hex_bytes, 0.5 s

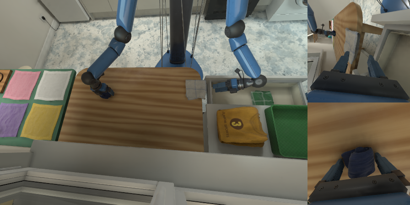R -453 876 379, 0 100 -1, 100 0 -7, 94. L 306 870 375, -88 47 6, 47 88 -4, 56. Base. Camera 1028, -11 94 32, 99 12 0

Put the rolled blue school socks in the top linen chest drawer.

7FC7FF8047F581B8000AE7FE80A85B800800800677800800800
